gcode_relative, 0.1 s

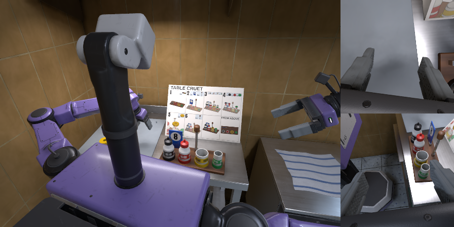R 378 -322 341, -7 84 -53, 98 15 11, 94. L 520 255 124, 42 -4 -91, -9 -100 1, 68. Base. Camera -185 -207 648, 80 35 -48, 38 -92 -3

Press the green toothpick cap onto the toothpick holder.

T2 G91 G1 X1.4 Y22.4 Z-6.1 A-0.2 B-0.3 C1.9 S67.8
